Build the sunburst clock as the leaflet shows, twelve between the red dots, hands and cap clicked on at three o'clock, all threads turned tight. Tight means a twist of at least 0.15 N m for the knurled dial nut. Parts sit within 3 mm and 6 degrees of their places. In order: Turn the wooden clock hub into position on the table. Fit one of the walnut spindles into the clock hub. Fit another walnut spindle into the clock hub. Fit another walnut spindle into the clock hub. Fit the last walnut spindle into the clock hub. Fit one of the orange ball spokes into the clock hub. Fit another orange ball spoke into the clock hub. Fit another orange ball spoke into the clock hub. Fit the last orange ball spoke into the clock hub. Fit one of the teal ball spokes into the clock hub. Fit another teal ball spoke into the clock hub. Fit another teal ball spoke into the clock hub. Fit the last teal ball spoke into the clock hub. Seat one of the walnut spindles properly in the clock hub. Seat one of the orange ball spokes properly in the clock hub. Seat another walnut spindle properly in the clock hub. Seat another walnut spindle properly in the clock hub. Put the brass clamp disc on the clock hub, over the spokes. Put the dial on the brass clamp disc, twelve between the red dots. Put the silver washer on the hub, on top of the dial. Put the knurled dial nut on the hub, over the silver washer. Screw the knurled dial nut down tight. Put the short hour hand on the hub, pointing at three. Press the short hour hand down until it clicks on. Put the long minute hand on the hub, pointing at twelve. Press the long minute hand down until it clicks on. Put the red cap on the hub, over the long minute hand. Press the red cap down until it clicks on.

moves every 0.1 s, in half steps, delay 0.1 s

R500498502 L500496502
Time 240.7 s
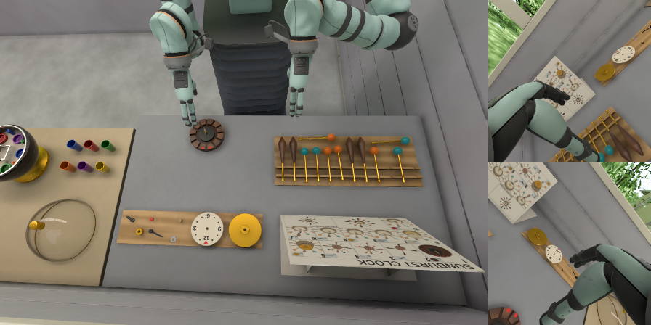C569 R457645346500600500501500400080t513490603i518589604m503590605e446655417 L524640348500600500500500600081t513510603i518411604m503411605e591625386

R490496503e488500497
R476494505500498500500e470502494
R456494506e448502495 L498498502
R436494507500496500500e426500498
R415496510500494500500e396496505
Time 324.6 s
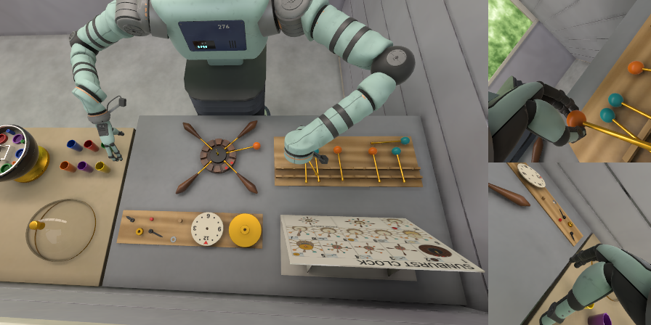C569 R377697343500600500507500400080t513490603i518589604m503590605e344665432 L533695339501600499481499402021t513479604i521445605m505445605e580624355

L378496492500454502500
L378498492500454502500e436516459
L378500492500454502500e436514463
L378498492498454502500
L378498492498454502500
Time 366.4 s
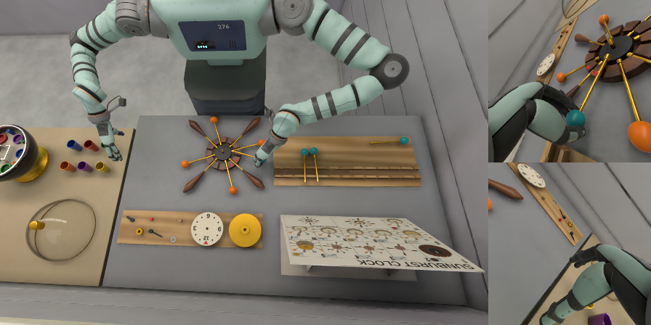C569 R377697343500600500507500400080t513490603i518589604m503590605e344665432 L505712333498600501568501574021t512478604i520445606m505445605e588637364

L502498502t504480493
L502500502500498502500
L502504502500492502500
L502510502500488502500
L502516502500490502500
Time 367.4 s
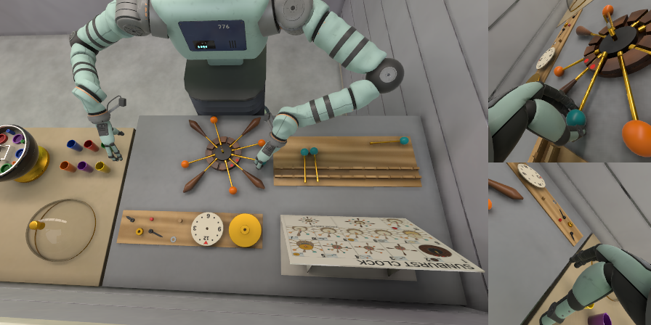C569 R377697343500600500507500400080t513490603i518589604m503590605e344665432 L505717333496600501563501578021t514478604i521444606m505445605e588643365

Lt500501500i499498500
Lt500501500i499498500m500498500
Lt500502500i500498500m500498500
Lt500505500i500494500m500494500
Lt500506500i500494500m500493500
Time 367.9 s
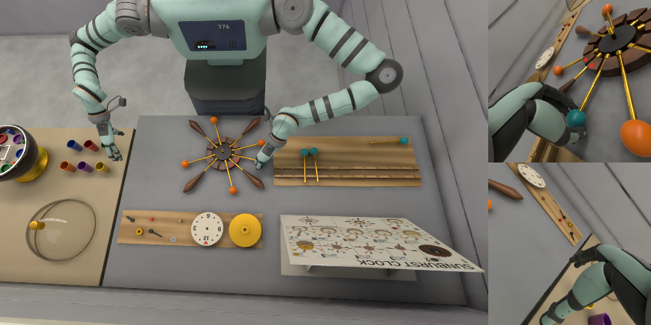C569 R377697343500600500507500400080t513490603i518589604m503590605e344665432 L505717333496600501563501578027t513481604i520441606m505442605e588643365

Lt500504500m500495500
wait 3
Li500501500
hold
hold
L502484502
L502470502
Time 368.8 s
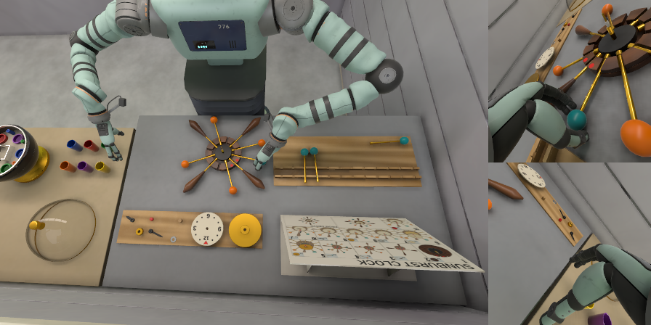C569 R377697343500600500507500400080t513490603i518589604m503590605e344665432 L505717333496600501563501578037t513486604i520436606m505436605e588642365

L506454502500498500500
L520446503500496500500
L558452509500492500500
L595466515500486500500t499500500
L615480518500482500500
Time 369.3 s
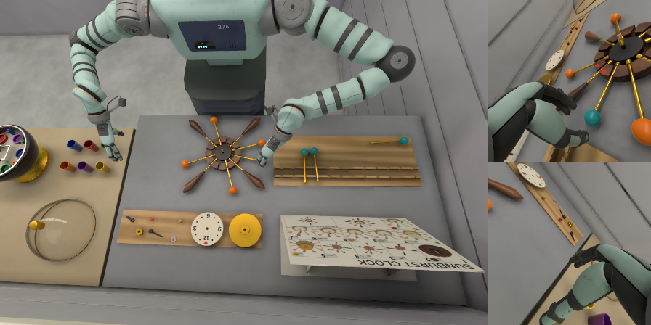C569 R377697343500600500507500400080t513490603i518589604m503590605e344665432 L514706334496600501559502581037t513486604i520436606m505436605e596629375

L623488516500482498500
L625492516500482498500
L625496516500482498500
L623498516502482498500
L625498516502480498500
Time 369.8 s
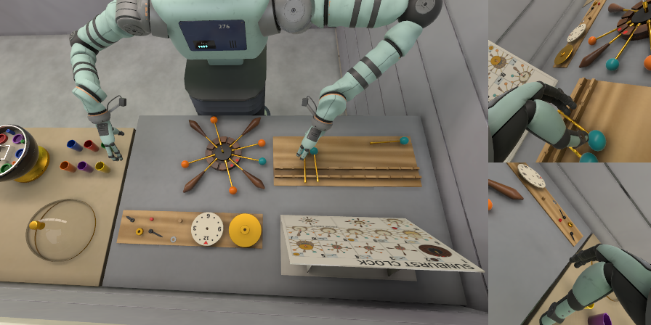C569 R377697343500600500507500400080t513490603i518589604m503590605e344665432 L548704338497600500544501590037t512486604i520436606m505436605e602612399

L625498518500480498500
L623498518500480498500
L623498518500480498500
L623498516500482498500
L623500516500482498500
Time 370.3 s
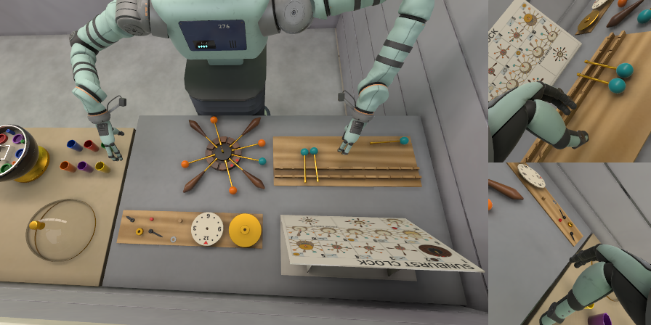C569 R377697343500600500507500400080t513490603i518589604m503590605e344665432 L582703343498600500526500596037t512486604i520436606m505436605e601602410

L625500518500480498500
L625498518500480498500
L621498518500482498500
L615500516500482498500
L605500513500482498500
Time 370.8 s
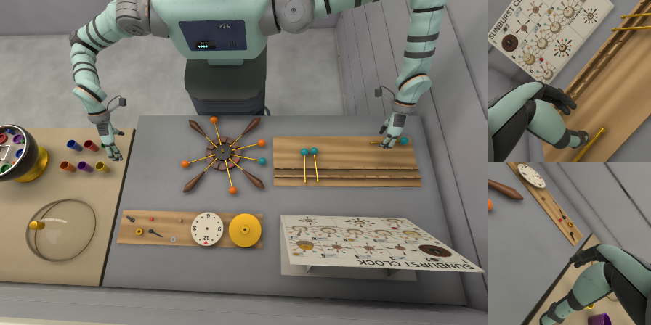C569 R377697343500600500507500400080t513490603i518589604m503590605e344665432 L617704348498600500509500600037t512486604i520436606m505436605e601604410

L588500510500486496500
L570500510500490496500
L546500506500492498500
L528500505
L514500503
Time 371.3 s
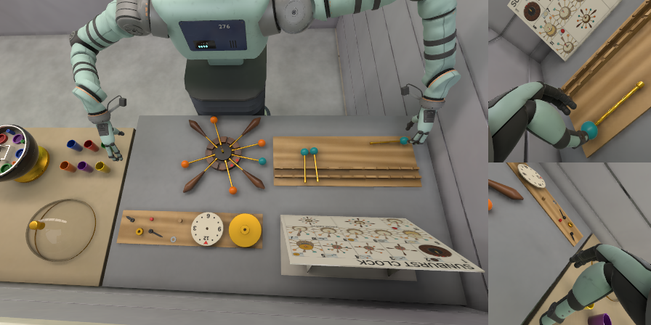C569 R377697343500600500507500400080t513490603i518589604m503590605e344665432 L636705350499600500499500600037t512486604i520436606m505436605e602608406

L504498502500498498500
hold
hold
L496514502498498500500
L494530502
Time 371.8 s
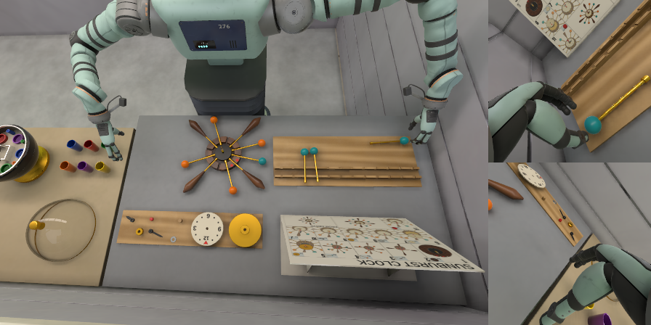C569 R377697343500600500507500400080t513490603i518589604m503590605e344665432 L638705350500600500497500600037t512486604i520436606m505436605e603609406

L494534502
L496530502
L498528502
L498522502
L498512502
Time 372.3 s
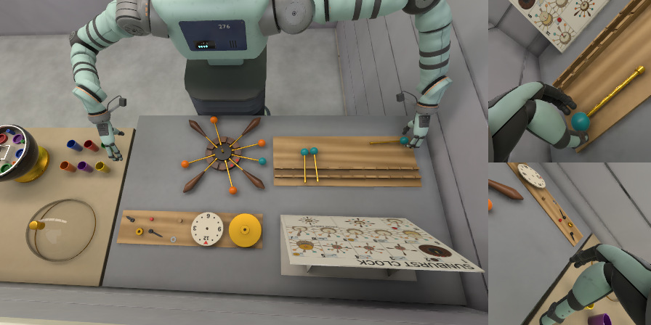C569 R377697343500600500507500400080t513490603i518589604m503590605e344665432 L637715350500600500497500600037t512486604i520436606m505436605e603615402

hold
L500496502
Lt500497500i500504500m500502500
Lt500492500i500506500m500508500
Lt500490500i500506500m500510500
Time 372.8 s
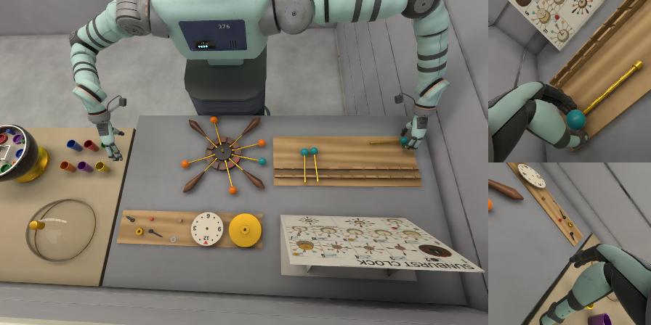C569 R377697343500600500507500400080t513490603i518589604m503590605e344665432 L637716350500600500497500600032t512483604i520439606m505439605e603615402

Lt500496500i500507500m500505500
hold
Lt501494499i499504499m500503499
Lt502485496i499506498m500506498
hold
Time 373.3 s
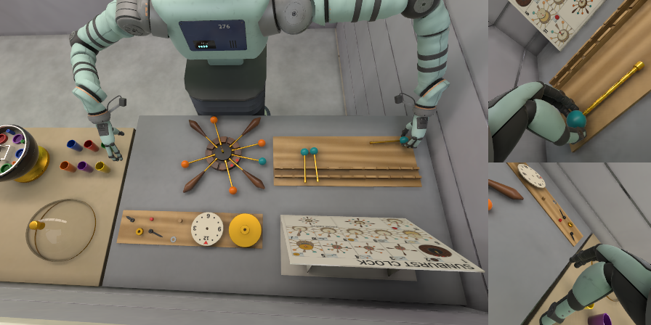C569 R377697343500600500507500400080t513490603i518589604m503590605e344665432 L637716350500600500497500600022t513479605i520444606m505444605e603615402

Lt501484496i499508498m500507498
Lt501486497
Lt501486496
Lt501485496
hold
Lt501484495i499509497m499508497
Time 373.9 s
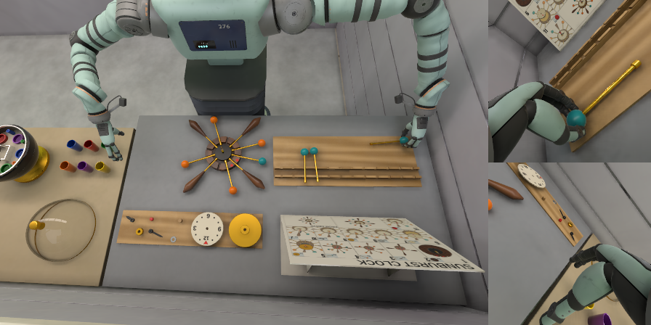C569 R377697343500600500507500400080t513490603i518589604m503590605e344665432 L637716350500600500497500600021t513478604i520444606m506444605e603615402

hold
Lt501483495
Lt502483495
Le504506508
Lt502482495m500508497
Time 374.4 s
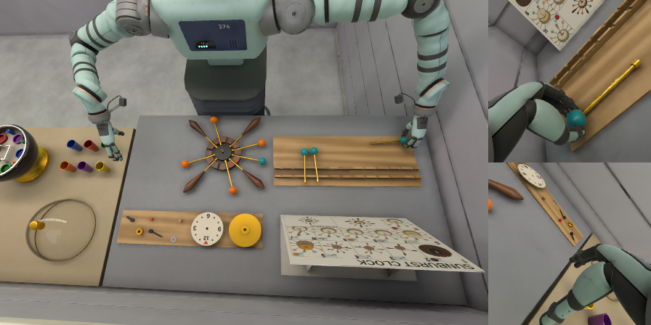C569 R377697343500600500507500400080t513490603i518589604m503590605e344665432 L637716350500600500497500600021t512478604i521444605m505445605e604615402

L500488504t502482494i498510497
L498474500t502481494m500509496
L496462500
L490454501500504500500
L458460504500520502500t502480494
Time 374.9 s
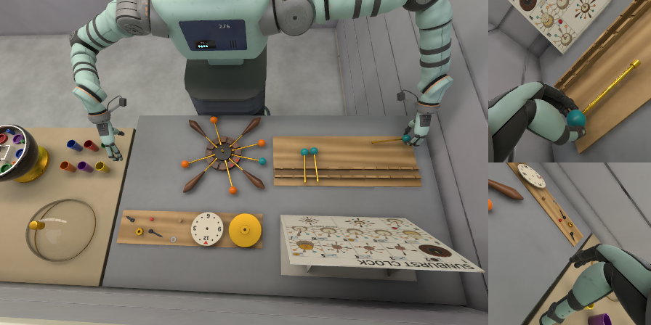C569 R377697343500600500507500400080t513490603i518589604m503590605e344665432 L636709350500600500498500600020t513478604i520444605m505445605e603610405

L418474504502538502500t502480493i498511497
L394486503504550502500
L382492502504556502500
L376494504504560500500
L374494504504560500500
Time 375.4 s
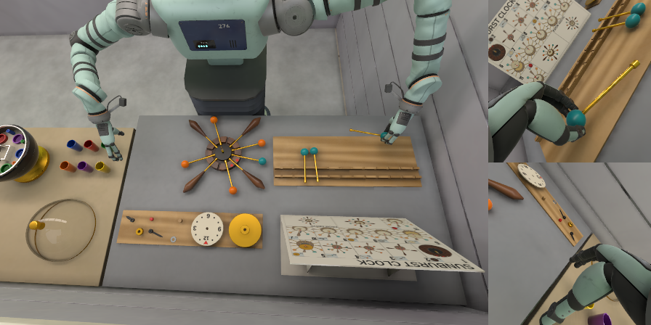C569 R377697343500600500507500400080t513490603i518589604m503590605e344665432 L608706350501600503542497591020t513477604i520444605m505445605e601603408

L374496504506560502500
L374498504506560502500
L376498504504558500500
L376496504504558500500
L374496504504560500500
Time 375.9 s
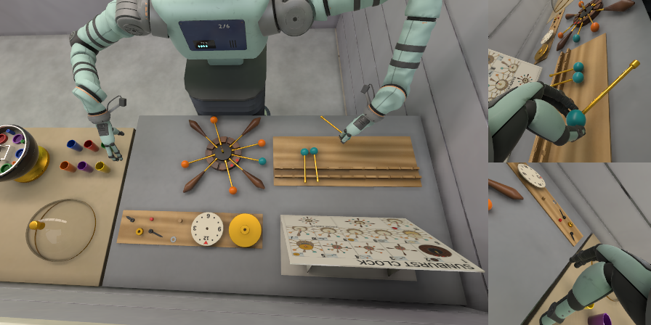C569 R377697343500600500507500400080t513490603i518589604m503590605e344665432 L574705351504600506584493554020t513477604i520444606m505445605e601604405

L374498504504560498500
L376498504504558498500
L376498504502558498500
L376498502500558496500
L378496502500558496500
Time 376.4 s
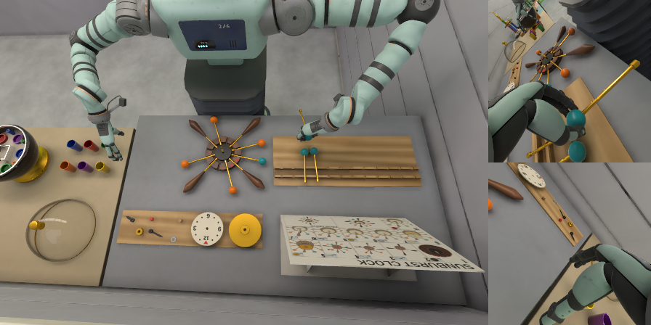C569 R377697343500600500507500400080t513490603i518589604m503590605e344664432 L540705351510599505599490501020t513477604i520444606m505445605e603624392

L378496504500558496500
L378498504500558496500
L378498506500558496500
L378496506500558498500
L378496506500558498500e384536386
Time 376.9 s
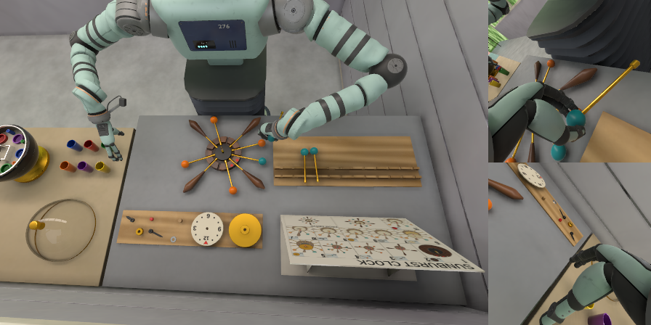C569 R377697343500600500507501400080t513490603i518589604m503590605e344664432 L506705351516599498584486448020t513477604i520444606m505445605e585645362

L378496506498558496500
L378496506498558496500
L378496506498558498500
L379496508498558498500
L379496508496558498500
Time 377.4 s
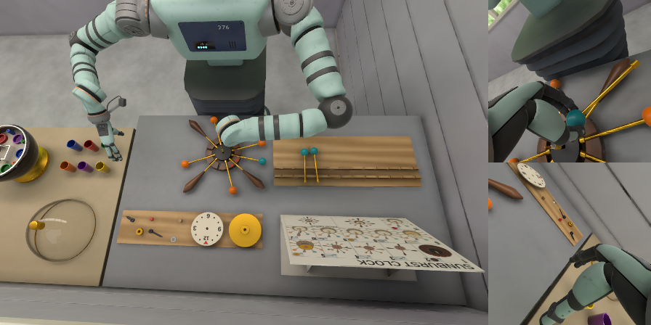C569 R377697343500600500507501400080t513490603i518589604m503590605e344665432 L473705352516598488543482411020t513477604i520444606m505445605e544647339

L379498508496556500500
L382502506496556500500
L388504506496554500500
L398506507496550502500
L416510506496542502500
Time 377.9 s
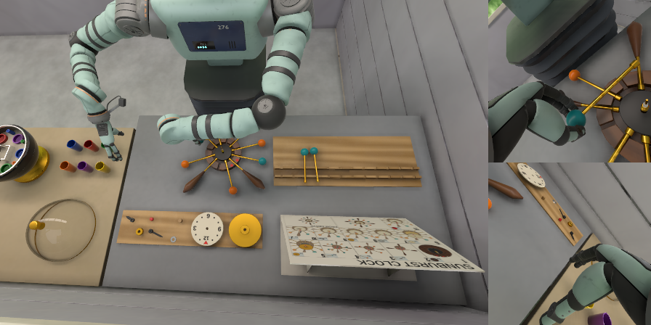C569 R376697343500600500507500400080t513490603i518589604m503590605e344665432 L440707352510597478492479402020t513477604i520444606m505445605e501641341

L436514503496532502500
L458516502498520504500t501481494
L478516501498512504500
L492510502
hold
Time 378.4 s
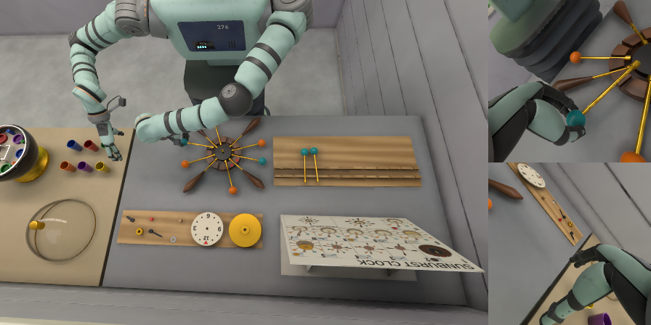C569 R377697343500600500507500400080t513490603i518589604m503590605e344665432 L429711353505597475475477406020t512477604i520444605m505445605e487641349

hold
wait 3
L504498500
hold
hold
L504506504500504500500
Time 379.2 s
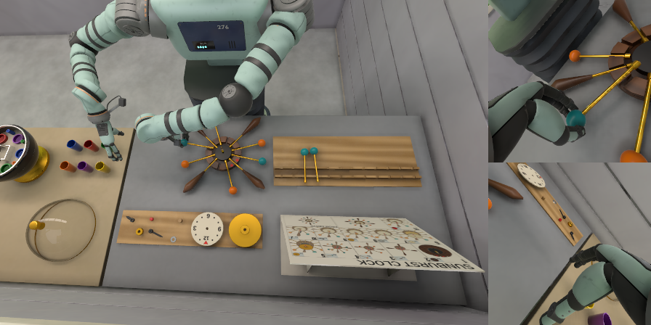C569 R377697343500600500507500400080t513490603i518589604m503590605e344665432 L429711352505597475475477406020t512477604i520444605m505445605e487641349

L504514506500508498500
L502516504500506498500
L502516504
L502514502500502500500
L502512502t501485496i499508498m500507498
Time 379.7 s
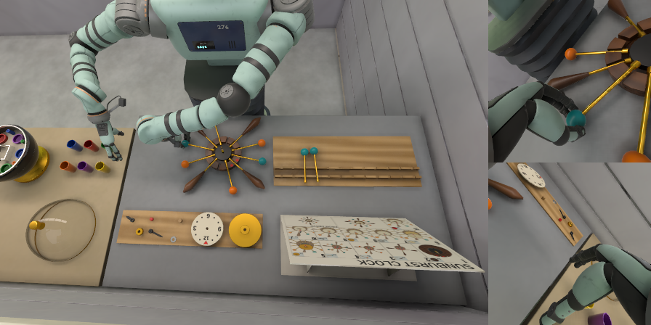C569 R377697343500600500507500400080t513490603i518589604m503590605e344665432 L430716353505597475471478407020t512477604i520444605m505445605e485644351

Lt500495499i500503499m500502499
Lt500501500i500499500m500499500
Lt500501500i500498500
Lt500501500i500498500m500498500
Lt500502500i500498500m500498500
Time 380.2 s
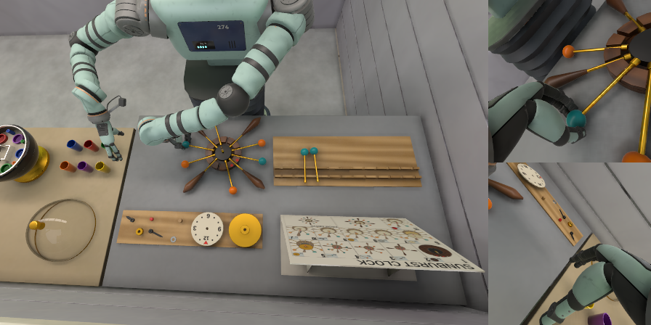C569 R377697343500600500507500400080t513490603i518589604m503590605e344665432 L430717353505597475471478407024t512480604i520442606m505443605e485644351

Lt500505500i500494500m500494500
Lt500506500m500494500
hold
Lt501502500
hold
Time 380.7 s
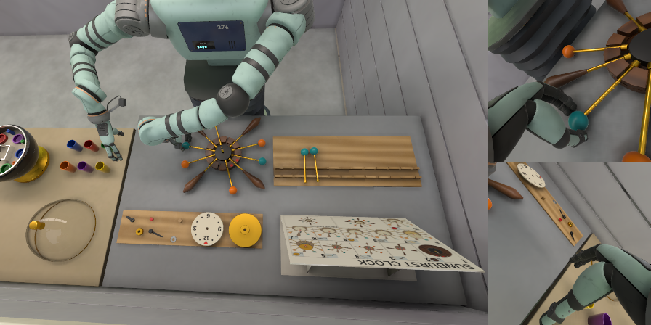C569 R377697343500600500507500400080t513490603i518589604m503590605e344665432 L430717353505597475471478407036t512485604i520436606m505436605e485644351

hold
hold
L504486502
L504472502
L502458502
L506446500
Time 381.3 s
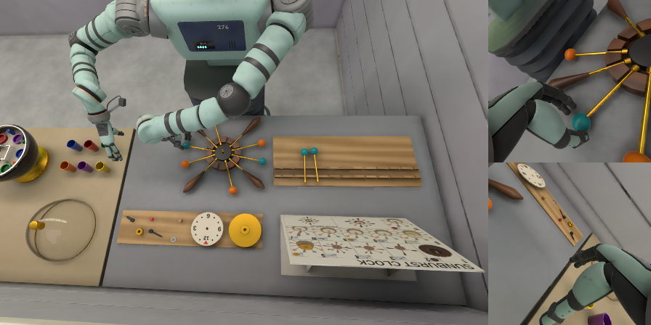C569 R377697343500600500507500400080t513490603i518589604m503590605e344665432 L430712353504597475471478407037t513485604i520436606m505436605e486641350

L522430499500508502500
L544418498502518502500
L576428496504532502500
L603444491504544504500e586452456
L619462490504550504500
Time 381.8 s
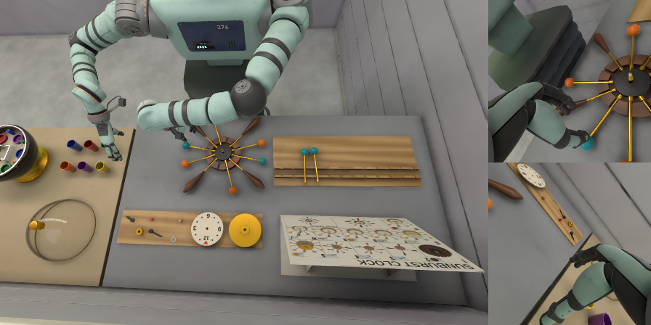C569 R377697343500600500507500400080t513490603i518589604m503590605e344665432 L445694352496597476451477416037t513485604i520436606m505436605e502627339

L623476490506552502500
L625486490506554500500
L625492490506556500500
L625496490508554500500
L625498488508554498500
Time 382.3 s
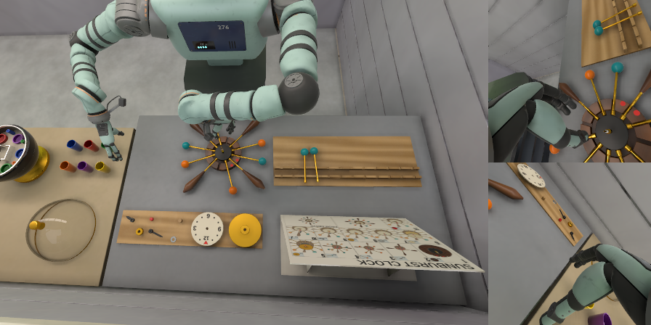C569 R377697343500600500507500400080t513490603i518589604m503590605e344665432 L478691349483598487417478449037t513485604i520436606m505436605e530615335

L625500488506554498500
L625500490506554498500
L623498490508556498500
L623498488506556496500
L623502488506554496500
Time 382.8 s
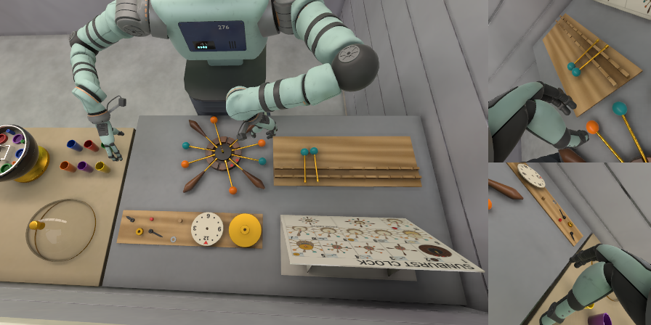C569 R377697343500600500507500400080t513490603i518589604m503590605e344665433 L511691346480598503402480496037t513485604i520436606m505436605e556603343

L623504490506554496500
L623508490506554494500
L621514490504554494500
L609524491504550494500e581506568
L594530493504544494500e577530566
